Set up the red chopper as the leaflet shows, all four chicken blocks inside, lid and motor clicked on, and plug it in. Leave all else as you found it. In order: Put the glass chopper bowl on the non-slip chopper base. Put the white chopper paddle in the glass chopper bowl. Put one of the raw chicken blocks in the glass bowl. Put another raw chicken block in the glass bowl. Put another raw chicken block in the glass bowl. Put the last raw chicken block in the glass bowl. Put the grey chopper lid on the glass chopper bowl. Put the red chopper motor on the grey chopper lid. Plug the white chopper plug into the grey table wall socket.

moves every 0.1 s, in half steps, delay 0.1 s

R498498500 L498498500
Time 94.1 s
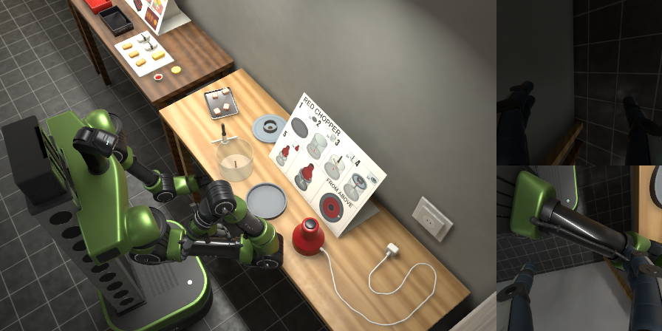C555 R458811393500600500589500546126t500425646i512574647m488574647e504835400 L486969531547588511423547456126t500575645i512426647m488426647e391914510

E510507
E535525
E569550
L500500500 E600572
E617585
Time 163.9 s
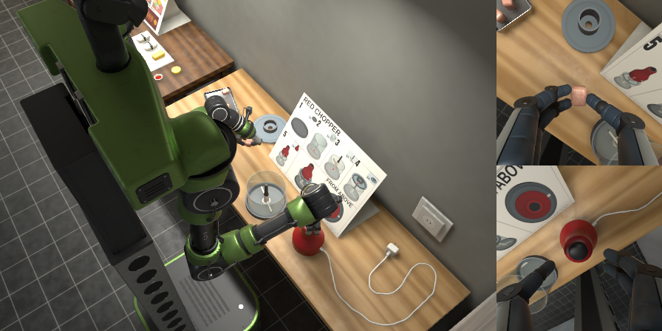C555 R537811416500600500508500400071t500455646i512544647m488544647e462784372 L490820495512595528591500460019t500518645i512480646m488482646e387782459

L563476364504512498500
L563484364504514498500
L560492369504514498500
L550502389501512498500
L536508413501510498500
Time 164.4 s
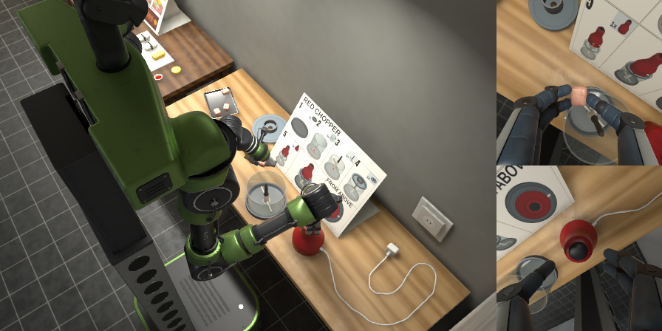C555 R537811416500600500508500400071t500455646i512544647m488544647e462784372 L503817469516594530588501452019t500518645i512480646m488482646e396784467

L520508446
L511504471
hold
hold
hold
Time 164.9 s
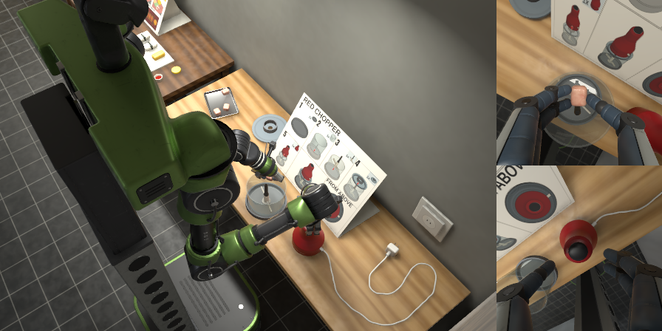C555 R537811416500600500508500400071t500455646i512544647m488544647e462784372 L507818460517594530586500449019t500518645i512480646m488482646e399784468

hold
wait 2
L496500502
Lt500492498i500510497m500509497
hold
hold
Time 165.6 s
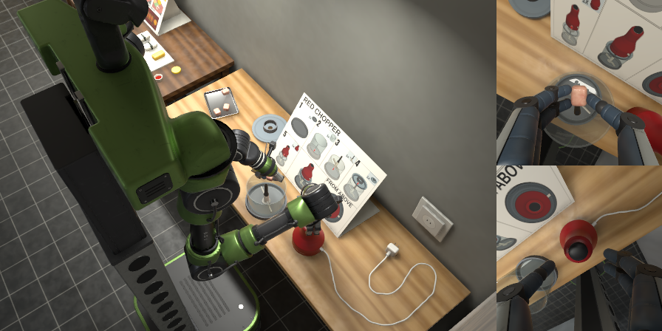C555 R537811416500600500508500400071t500455646i512544647m488544647e462784372 L507818461517594530586500449020t500519645i512481646m488483646e399784468

hold
L497516501
L497538501
L497564501
L497582501
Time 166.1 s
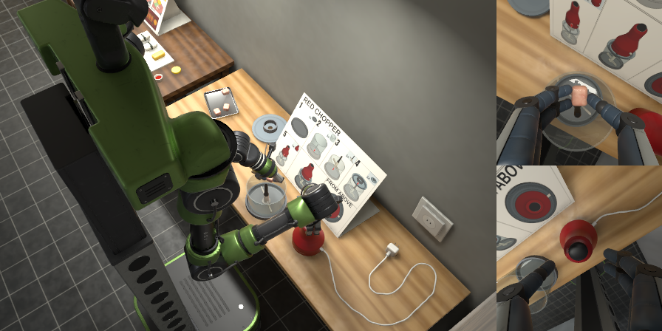C555 R537811416500600500508500400071t500455646i512544647m488544647e462784372 L507822461517594530586500449020t500519645i512481646m488483646e398784468

L498590499
L498590499
L498576499
L498558499t500492497i500506498m500505498
L497534501t500497499i500502499m500502499
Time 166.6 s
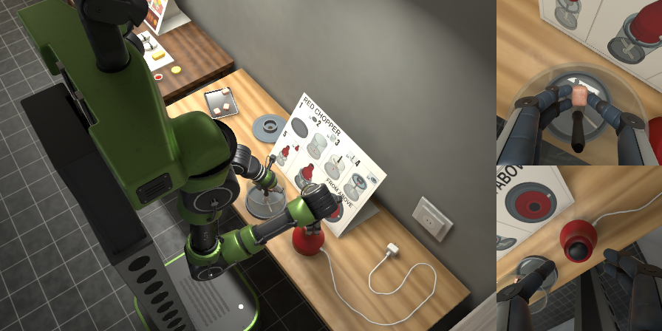C555 R537811416500600500508500400071t500455646i512544647m488544647e462784372 L507838461517594530586500449020t500519645i512481646m488483646e397784468

Lt500501500i500499500m500499500
Lt500502500i500498500m500498500
L498498499t500503500i500497500m500497500
L498482499t500503500m500497500
L498460499
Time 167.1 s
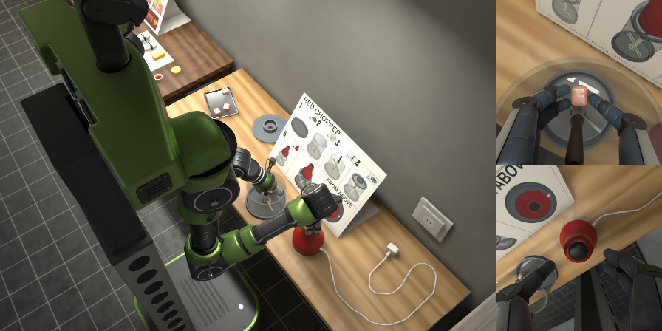C555 R537811416500600500508500400071t500455646i512544647m488544647e462784372 L507840461517594530586500449027t500523646i512478647m488480646e397784468

L498428499m500498500
L498404499m500498500
L498396499
L498400503500496500500
L490422522500490500500
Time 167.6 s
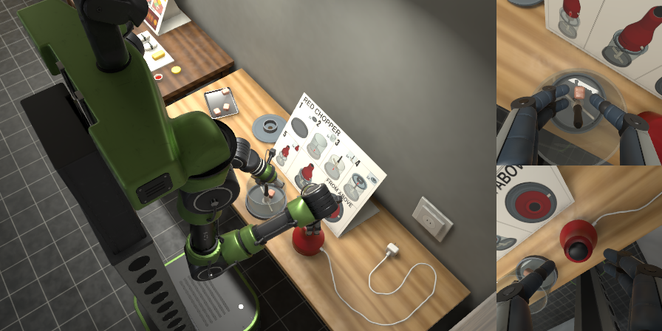C555 R537811416500600500508500400071t500455646i512544647m488544647e462784372 L507824461518594529586500449029t500524646i512477647m488477646e398784468

L481442545501482498500
L468468578499476497500
L458486607499474497500t500504500i500496500m500496500
L451500627499474497500t500508500i500492500m500492500
L447510636499474497500i500493500
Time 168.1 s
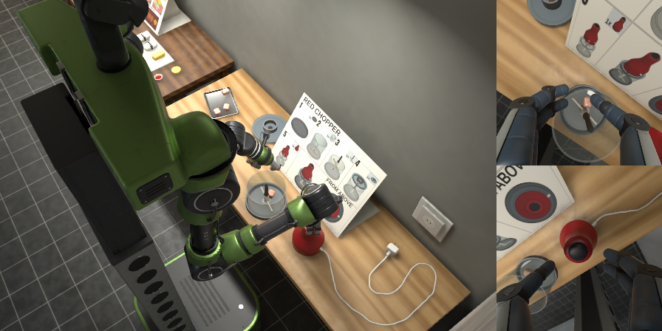C555 R537811416500600500508500400071t500455646i512544647m488544647e462784372 L502817476515594531592498462037t500528646i512474647m488474646e393783466

L446516638499476497500t500504500
L446520640499476497500
L445522639499478497500
L446524640499478497500
L448524639499478497500
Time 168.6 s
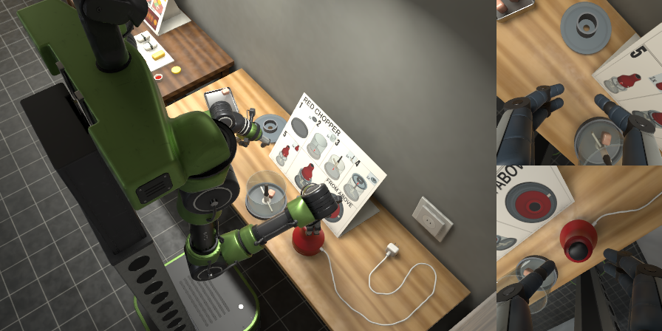C555 R537811416500600500508500400071t500455646i512544647m488544647e462784372 L491821503512594531597496476045t500531646i512470647m488469646e389782458

L448526639499478497500
L449526640498478499500
L448526642497478498500
L450526643497476498500
L449526640497476498500
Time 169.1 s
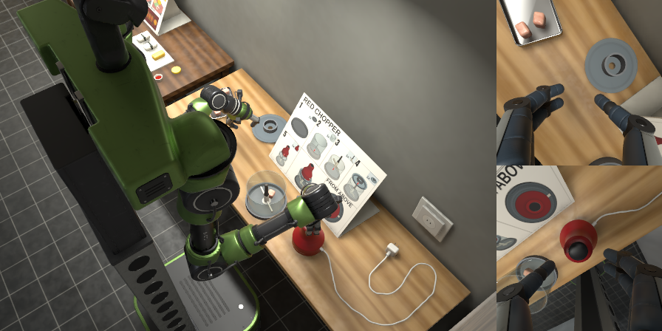C555 R537811416500600500508500400071t500455646i512544647m488544647e462784372 L482826530509595530599494491045t500531646i512470647m488469646e398783455

L449524640497474498500
L451524641497474498500
L451522641497474498500
L451522641495472497500
L452520642494472498500
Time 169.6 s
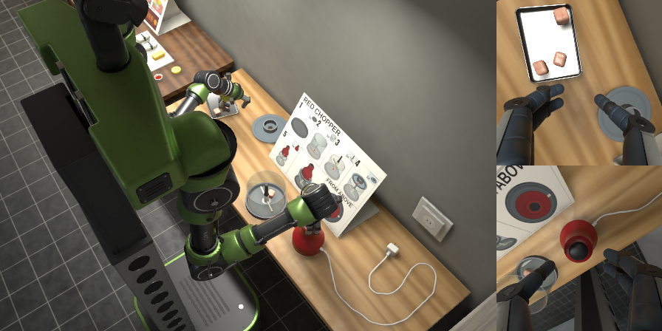C555 R537811416500600500508500400071t500455646i512544647m488544647e462784372 L472831557505596528599492508045t500531646i512470647m488469646e409785465

L452520642492470497500
L454518641492470497500
L455516635494470498500
L462512615494474498500
L470508589496478499500
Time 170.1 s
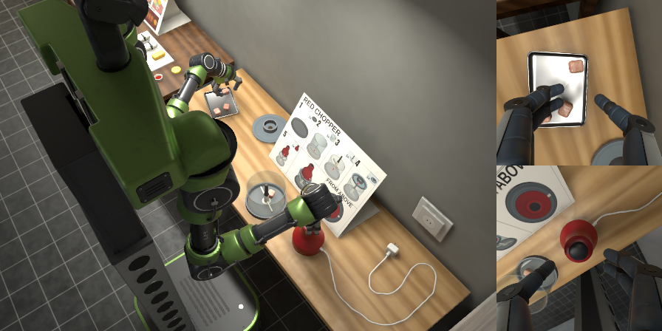C555 R537811416500600500508500400071t500455646i512544647m488544647e461784372 L464835584502597524596491528045t500531646i512470647m488469646e416782485

L482504553
L489500526
hold
hold
hold
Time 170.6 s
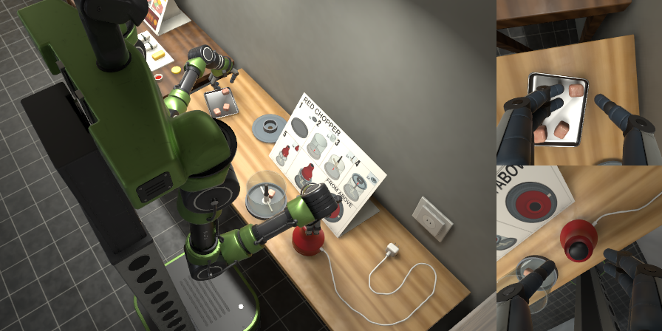C555 R537811416500600500508500400071t500455646i512544647m488544647e461784372 L461836591501597522594491534045t500531646i512470647m488469646e417781490

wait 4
L502498497
hold
hold
L499498497
hold
hold
L498504499500494500500t500499500i500501500m500501500
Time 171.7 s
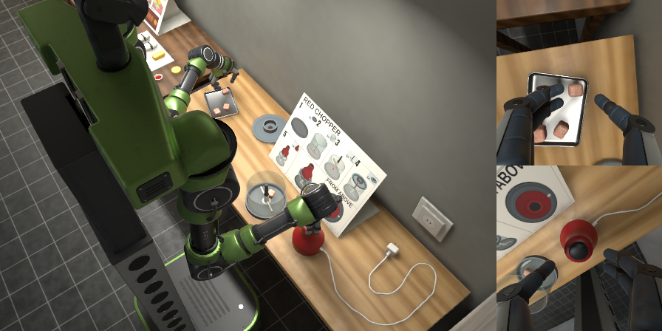C555 R537811416500600500508500400071t500455646i512544647m488544647e461784372 L462836591501597523594491534045t500531646i512470647m488469646e417781490

L498512499500490500500
L499524497500484500500
L501532498500480500500
L501540498500482500500
L498540499t500495500i500504500m500504500
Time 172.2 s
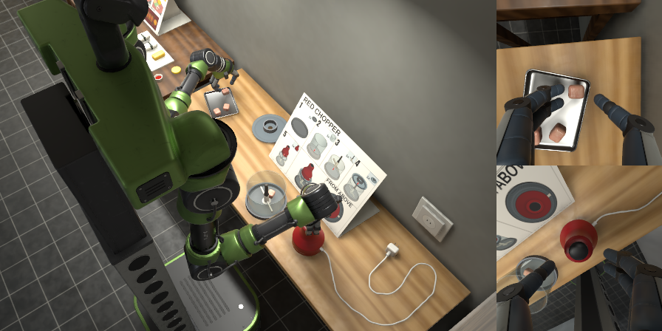C555 R537811416500600500508500400071t500455646i512544647m488544647e461784372 L462841591499597522590492543043t500531646i512470647m488470646e418781490

L498538499i500505500
L498532499t500495500i500505500m500504500
L498522499t500495500i500505500m500504500
Lt500495500i500505500m500504500
Lt500495500i500505500m500504500
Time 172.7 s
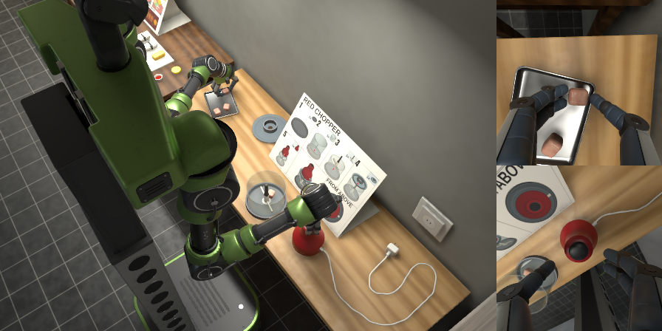C555 R537811416500600500508500400071t500455646i512544647m488544647e461784372 L462847591498597522589492545029t500523646i512477647m488476646e418781490

L499498497t500499500i500505500m500504500
L499482497t500498499i500501499m500500501
L499464494t500494498i500503499m500502499
L504448483497504501500t500490497i500506498m500505498
L509444462493510500500t500488496i500509497m500508497
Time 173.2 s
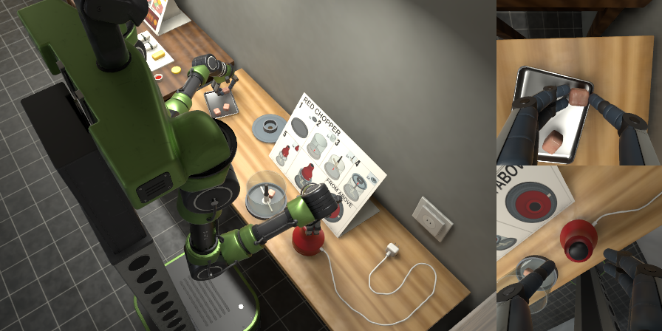C555 R537811416500600500508500400071t500455646i512544647m488544647e461784372 L462843590498598522589492545026t500521645i512478647m488477646e418781489

L520448429490516500500t500490497
L530454397487520501500i500510497m500508498
L537460373486522503500
L538466361486522503500
L538470354484522501500
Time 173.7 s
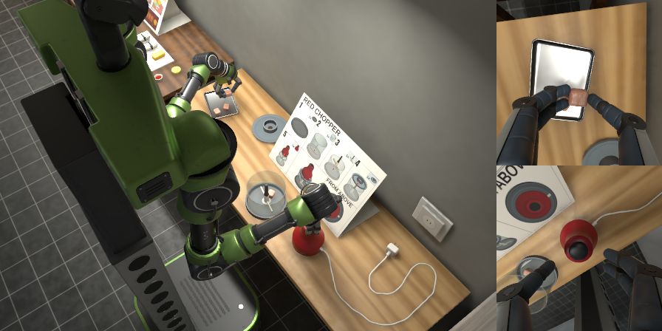C555 R537811416500600500508500400071t500455646i512544647m488544647e461784372 L467834572499599515594495534024t500520645i512479646m488478646e415783479

L537474353484520501500
L537476353484520501500
L535476354484520501500
L534476353484520501500
L534474353484520501500
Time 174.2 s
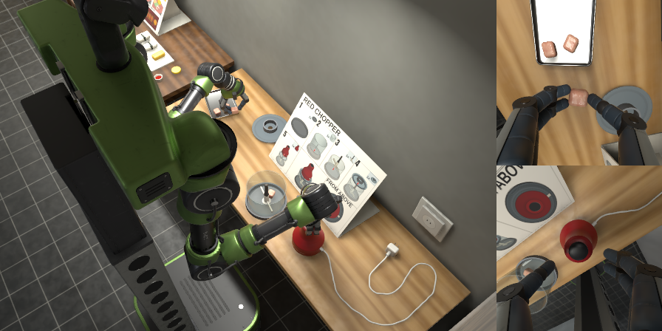C555 R537811416500600500508500400071t500455646i512544647m488544647e462784372 L475829544500600506598499521024t500520645i512479646m488478646e409785466

L532474352484522501500
L532472352484522501500
L531472354484522501500
L531470354484522501500
L531470354484522501500
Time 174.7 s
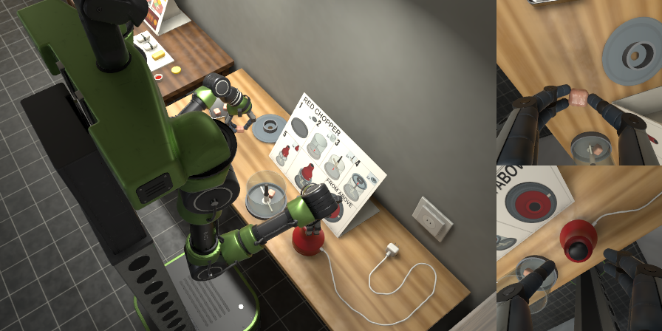C555 R537811416500600500508500400071t500455646i512544647m488544647e462784372 L481824515498600497600502507024t500520645i512479646m488478646e402784459

L529468352484522501500
L529468352483524500500
L529468352483524500500
L531470354480526501500
L531470354480526501500
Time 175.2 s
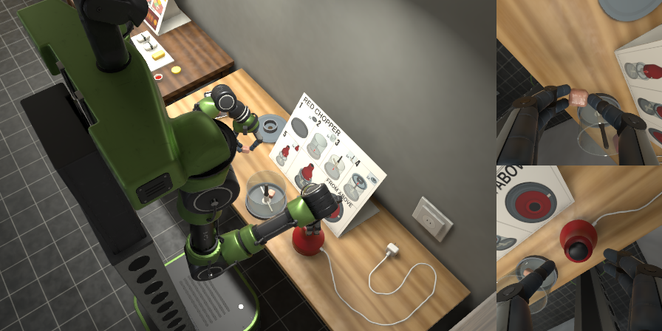C555 R537811416500600500508500400071t500455646i512544647m488544647e462784372 L487818487496599487600503491024t500520645i512479646m488478646e396783460

L535472354479528502500
L538478354479530502500
L545488358476532503500
L551500367476534503500
L550514393477530501500
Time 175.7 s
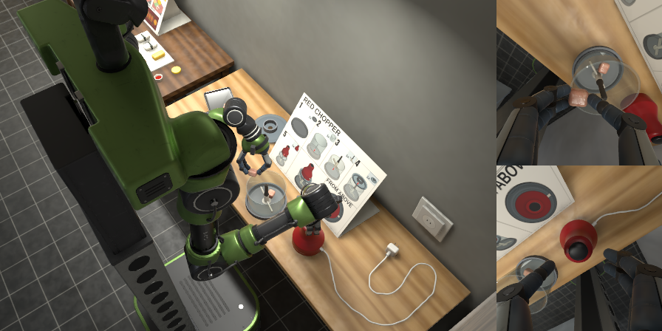C555 R537811416500600500508500400071t500455646i512544647m488544647e462784372 L495815460490596476596502471024t500520645i512479646m488478646e402784465

L545522421482526502500
L532520454487516501500
hold
hold
hold
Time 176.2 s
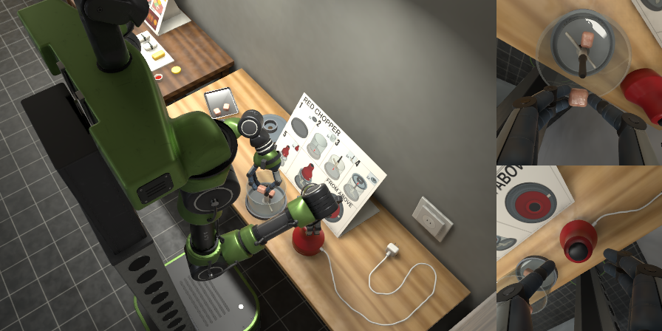C555 R537811416500600500508500400071t500455646i512544647m488544647e462784372 L501818449486594469592501460024t500520645i512479646m488478646e409785466

L498500499498500499500
hold
hold
L501516503
L501534506
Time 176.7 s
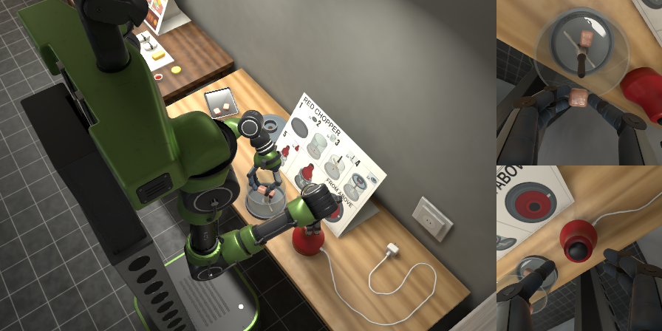C555 R537811416500600500508500400071t500455646i512544647m488544647e462784372 L501818449486594469592500460024t500520645i512479646m488478646e409785466

L499560504
L499580504
L499592502
L497592501
L497580501
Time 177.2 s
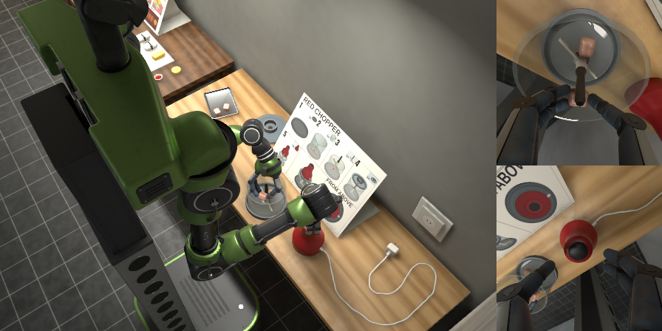C555 R537811416500600500508500400071t500455646i512544647m488544647e462784372 L502833450486594469592500460024t500520645i512479646m488478646e408784466

L497562501t500493498i500507498m500507498
Lt500498499i500502499m500502499
Lt500501500i500499500m500499500
L498504499t500502500i500498500m500498500
L498498499t500503500i500497500m500497500
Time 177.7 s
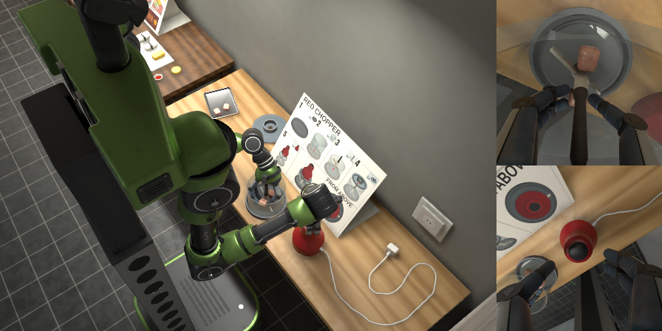C555 R537811416500600500508500400071t500455646i512544647m488544647e462784372 L502840450486594469592500460028t500522645i512477646m488476646e407784466

L497482498i500497500m500497500
L498460499t500503500m500498500
L498428499m500500501
L498406499t500502500
L497396501
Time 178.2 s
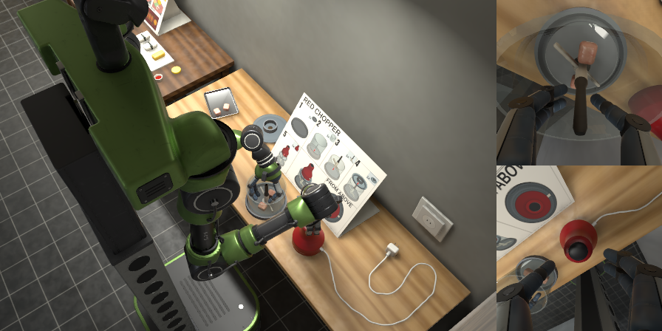C555 R537811416500600500508500400071t500455646i512544647m488544647e462784372 L502832450486594469592500460034t500526645i512475647m488474647e407784466

L495398504499500497500
L488414524498500492500m500500499
L481434548498500489500
L471458584499500484500
L461476612500498486500t500503500i500497500m500496500
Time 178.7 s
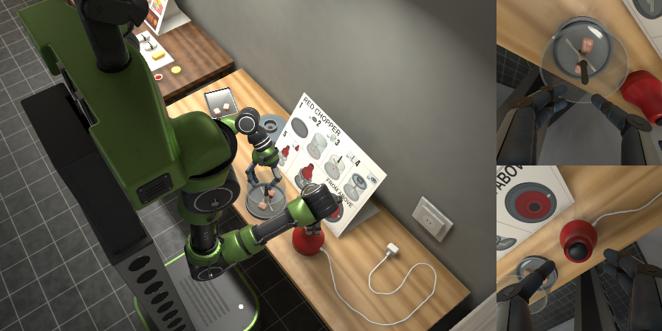C555 R537811416500600500508500400071t500455646i512544647m488544647e462784372 L500816456492594468592495460035t500526645i512475647m488475646e406784465

L456490630502498487500
L455500639502498490500
L454508641504500491500m500499500
L454514641505500493500
L454520641506500495500
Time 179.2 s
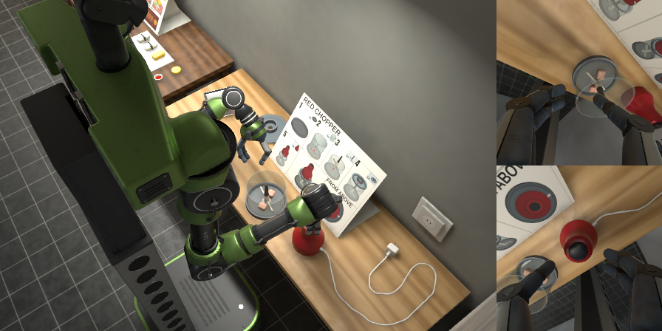C555 R537811416500600500508500400071t500455646i512544647m488544647e462784372 L491816482499595469591488461041t500529645i512472647m488471646e404784463

L454524641508500496500
L454528641508498496500
L454530641509498497500
L454530641509498497500
L454532641511500498500
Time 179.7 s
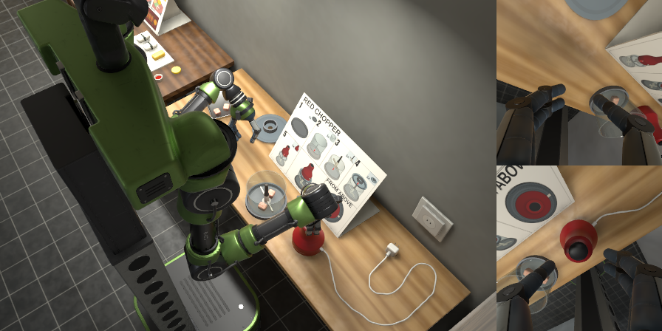C555 R537811416500600500508500400071t500455646i512544647m488544647e462784372 L483821509503596473591486462041t500529645i512472647m488471646e410785467

L452534639513500499500
L453536638514500500500
L453538638516498501500
L454538636518498503500
L454536636520498502500
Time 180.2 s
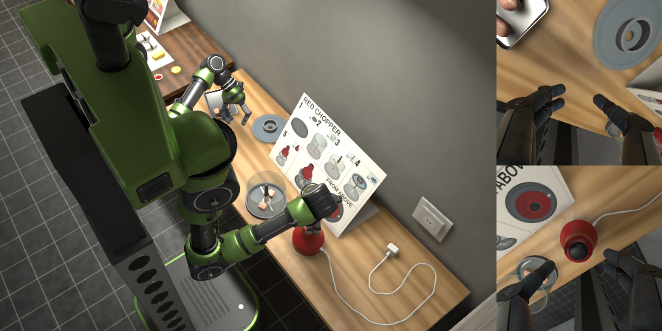C555 R537811416500600500508500400071t500455646i512544647m488544647e461784372 L474828536504598481592489461041t500529645i512472647m488471646e415784478

L453534635522498503500
L454532633524498504500
L455528627524500504500
L462522607521500505500
L471514584518500505500
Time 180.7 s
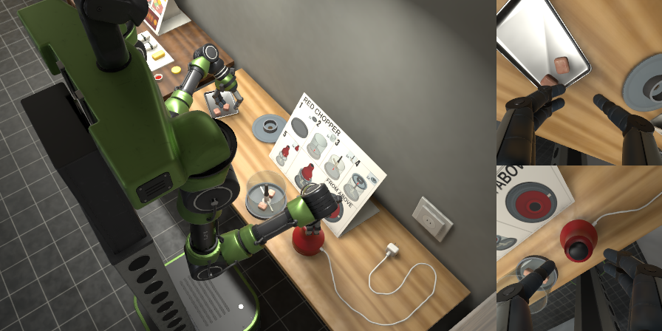C555 R537811416500600500508500400071t500455646i512544647m488544647e461784372 L466835562502600495592496461041t500529645i512472647m488471646e418781491

L481508552
hold
hold
hold
hold
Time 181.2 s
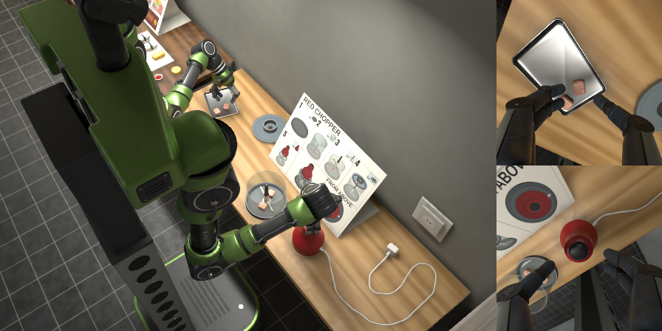C555 R537811416500600500508500400071t500455646i512544647m488544647e461784372 L463836569500600500592500461041t500529645i512472647m488471646e419780494

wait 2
L498512499
L498526499
L498544499
L498552499t500496500i500504500m500504500
L498550499i500505500
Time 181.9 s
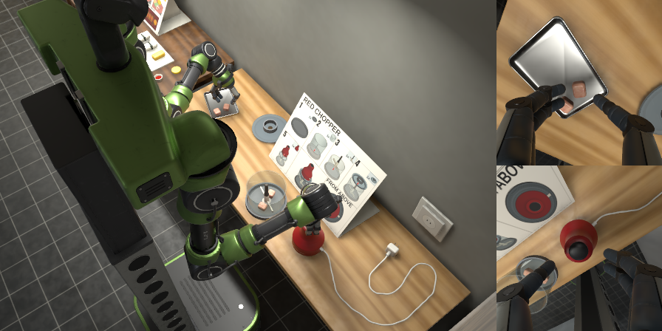C555 R537811416500600500508500400071t500455646i512544647m488544647e461784372 L463840569500600500592500461041t500529645i512472647m488471646e419780495

L498540499t500496500i500505500m500504500
L499524497t500496500i500505500m500504500
L499512497t500496500i500505500m500504500
Lt500496500i500505500m500504500
L499498497t500496500i500505500m500504500
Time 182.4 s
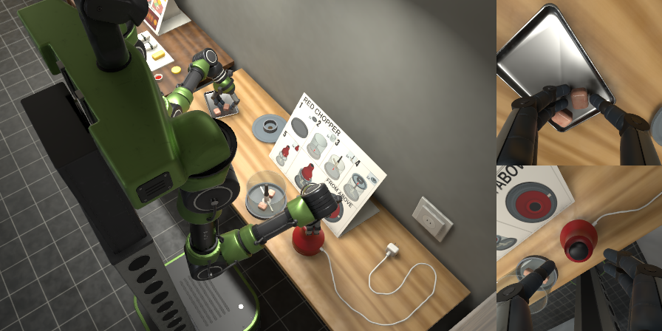C555 R537811416500600500508500400071t500455646i512544647m488544647e461784372 L463847569500600500592500461027t500523645i512479647m488478646e419779495

L499480497t500501500i500501500m500504500
L501462496t500501500m500504500
L504448483499506502500i500500499m500504500
L510442465495514504500m500504500
L522446433493520507500i500499500m500504500
